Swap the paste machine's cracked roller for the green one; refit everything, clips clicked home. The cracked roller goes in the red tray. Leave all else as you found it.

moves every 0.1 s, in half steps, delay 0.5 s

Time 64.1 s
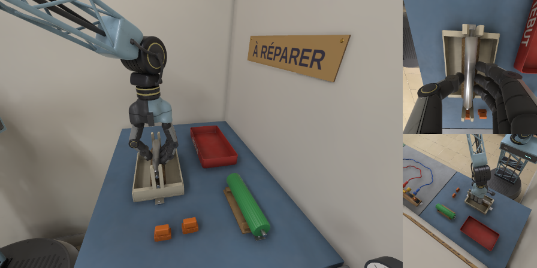C527 R468578370502600501597498522020t500476676i530520679m500520678r470520678e402463285

R500474500i500483493
R500452500
R500434500e477472499
R500424503e477472499
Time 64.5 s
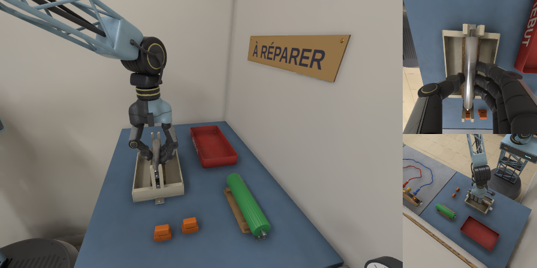C527 R468578370502600501597498522017t500479675i530519678m500519678r470519678e402463285

R497424517e483472510
R497432540e494476526
R496456572e514486547
R495478595e530496562
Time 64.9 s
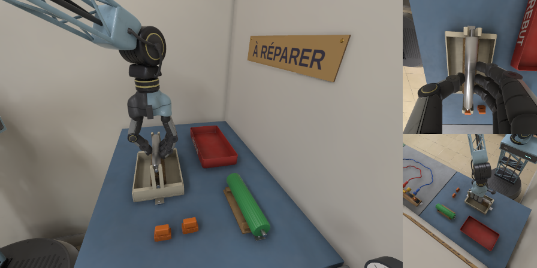C527 R468571370502600501597498522017t500479675i530519678m500519678r470519678e401460285

R491498607e540506572
R491510610e541512577
R491516610e542516578
R491522610e540520579
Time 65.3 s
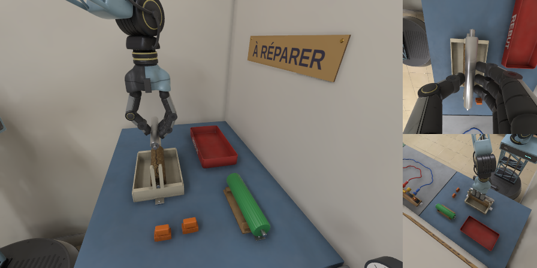C527 R468556375502600501597498522017t500479675i530519678m500519678r470519678e397454287

R492534605e539526578
R492550597e540534575
R494568581e540542565
R496582562e536546553
